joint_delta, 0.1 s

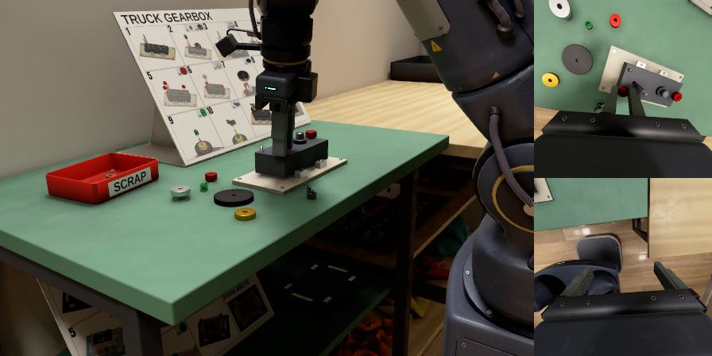R joints -16 -18 -4 108 -21 94 12, 266 -276 218, 0 0 -100, 0 -100 0, 110. L joints 2 26 30 105 -35 55 -118, 446 84 66, 15 -12 -98, 28 -95 16, 18. Torso joints 396. Camera -22 703 263, 60 -74 -31, -78 -62 -3

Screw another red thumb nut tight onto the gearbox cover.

L506499504503498496479491
